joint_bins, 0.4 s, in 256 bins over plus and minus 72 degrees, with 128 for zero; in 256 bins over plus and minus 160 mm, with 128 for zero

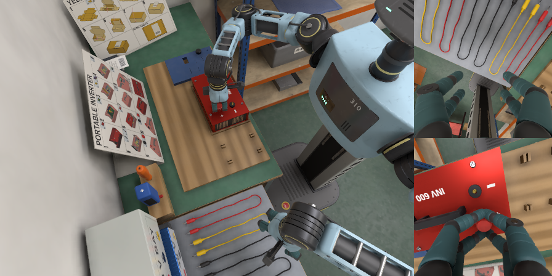R joints 53 63 -50 124 -100 104 159, 395 -249 103, 0 0 -100, 26 96 0, 0, tips 20 -2 128, 19 6 131, -19 6 131, -19 0 127. L joints 110 63 -99 116 -78 94 -12, 419 241 183, 0 0 -100, 43 -90 0, 66, tips 18 41 131, 19 -41 131, -19 -41 131, -19 41 131. Torso joints 681. Base. Camera 578 235 896, -10 -43 -90, -93 36 -6

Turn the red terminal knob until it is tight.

128 128 128 128 128 128 130 34 128 117 131 128 146 133 128 145 134 128 111 133 128 128 128 128 128 128 128 151 128 128 128 128 128 128 128 128 128 128 128 128 128 128 128 128
